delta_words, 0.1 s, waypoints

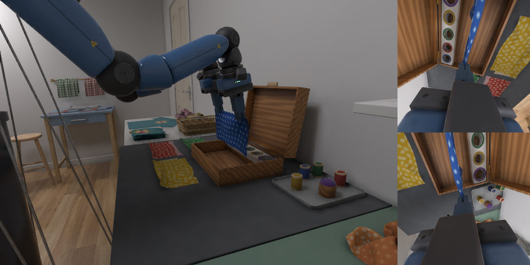R 125 120 689, 19 98 6, 93 -20 30, 2. L 74 119 851, 19 98 6, -93 20 -30, 2. Base. Camera 332, -1 24 97, 100 4 0

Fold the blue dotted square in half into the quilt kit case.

R right 17 down 1 away 28 tipaway 1 tipright 1 open 3 L right 17 down 1 away 28 tipright 1 open 2 B500500500
